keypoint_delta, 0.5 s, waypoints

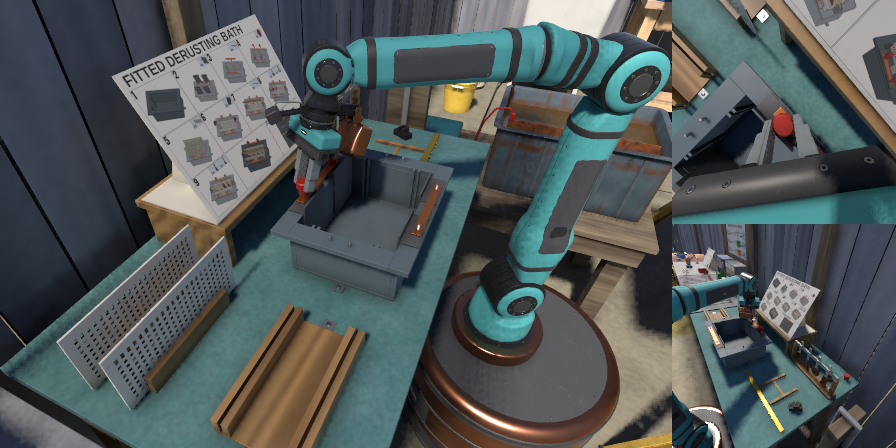R -62 475 688, -21 97 -15, -58 0 81, 27. Base. Camera 639, 0 65 76, 100 0 0

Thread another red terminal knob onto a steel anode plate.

R501506497481500526515500486
